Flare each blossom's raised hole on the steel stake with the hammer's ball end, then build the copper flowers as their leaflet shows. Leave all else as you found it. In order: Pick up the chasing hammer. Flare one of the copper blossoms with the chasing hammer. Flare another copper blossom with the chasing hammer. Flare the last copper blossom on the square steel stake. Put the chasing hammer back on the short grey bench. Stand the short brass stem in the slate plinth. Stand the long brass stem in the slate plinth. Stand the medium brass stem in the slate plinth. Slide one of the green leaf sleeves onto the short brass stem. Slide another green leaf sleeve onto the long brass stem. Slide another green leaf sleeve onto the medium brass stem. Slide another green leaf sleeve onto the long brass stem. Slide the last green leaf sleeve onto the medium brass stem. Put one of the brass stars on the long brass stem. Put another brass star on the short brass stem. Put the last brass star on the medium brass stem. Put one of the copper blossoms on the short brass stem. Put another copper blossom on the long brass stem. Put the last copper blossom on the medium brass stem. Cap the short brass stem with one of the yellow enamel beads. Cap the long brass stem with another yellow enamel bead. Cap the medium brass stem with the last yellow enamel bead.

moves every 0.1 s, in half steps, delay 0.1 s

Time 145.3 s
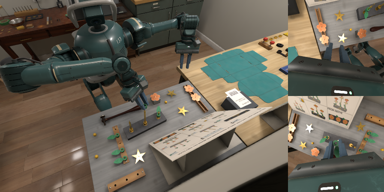C553 R500627333537590476445499416017e407572326 L553629395499594466400500503022e563607483

R498506498
R496514496
R496522498
R498524500
R500526500
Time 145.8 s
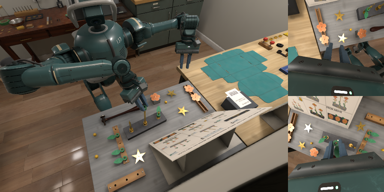C553 R499631332536590476445499416017e407573325 L553629395499594466400500503022e563607483

R500530498
R500538498e506508496
R500550500e508510496
R500570500
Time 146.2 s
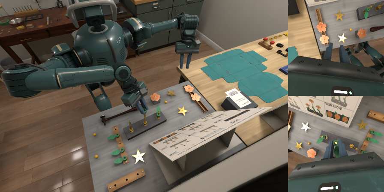C553 R499638332537590476446499416017e408576324 L553629395499594466400500503022e563607483

R498586498500502500500
R498586498
R498574498
R498550498
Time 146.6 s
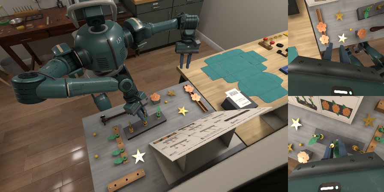C553 R499656332536590476445500416017e412583321 L553629395499594466400500503022e563607483

R498526498
R498512498
R498508498500500500513
R498504498
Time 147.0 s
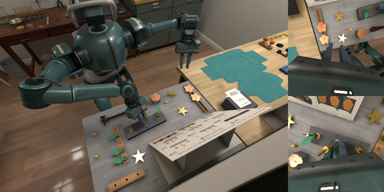C553 R499662332537590476445500416017e413585321 L553629395499594466400500503022e563607483

hold
hold
hold
R498494502
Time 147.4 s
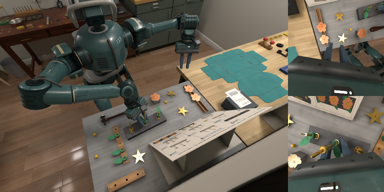C553 R499662332537590476445500416030e413585320 L553629395499594466400500503022e563607483

R496486504
R490472506e490476508
R481462511500498502504e480472507
R465448528500492502500e464472506
